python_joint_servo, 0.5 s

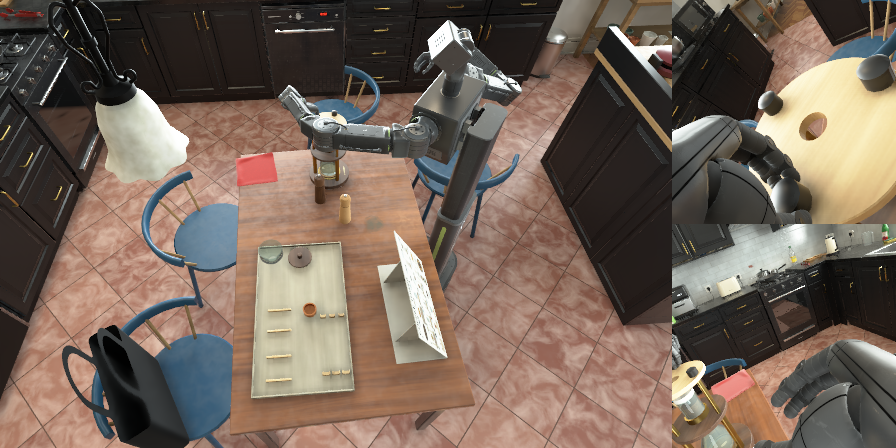R joints -49 43 67 130 120 -67 22, 301 -343 447, 8 86 -50, 100 -9 0, 27, tips 13 20 105, 18 59 106, 3 59 106, -11 60 102, -23 61 92. L joints 90 32 -97 64 128 -73 -77, 578 124 348, 0 1 -100, 20 98 1, 19, tips 13 -24 104, 20 -55 105, 5 -56 105, -8 -36 47, -18 -35 43. Torso joints 862. Base. Camera -268 1220 1516, 32 -49 -81, -84 -55 0
right.servo_j([-0.863, 0.752, 1.177, 2.266, 2.101, -1.165, 0.380])
right.gripper.move(0.027)
right.move_thumb(0.013, 0.020, 0.105)
right.move_index(0.018, 0.059, 0.106)
right.move_middle(0.003, 0.059, 0.106)
right.move_ring(-0.011, 0.060, 0.102)
right.move_little(-0.023, 0.061, 0.092)
left.servo_j([1.563, 0.552, -1.685, 1.116, 2.240, -1.266, -1.340])
left.gripper.move(0.019)
left.move_thumb(0.013, -0.024, 0.104)
left.move_index(0.020, -0.055, 0.105)
left.move_middle(0.005, -0.056, 0.105)
left.move_ring(-0.008, -0.036, 0.047)
left.move_little(-0.018, -0.035, 0.043)
torso.move(0.862)
base.move(0.000, 0.000, 0.000)

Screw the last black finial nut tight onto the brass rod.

right.move_ring(-0.011, 0.059, 0.102)
left.servo_j([1.814, 0.719, -2.035, 1.608, 1.820, -0.628, -0.119])
left.gripper.move(0.027)
left.move_thumb(0.013, -0.020, 0.104)
left.move_index(0.020, -0.059, 0.105)
left.move_middle(0.005, -0.061, 0.105)
left.move_ring(-0.008, -0.035, 0.047)
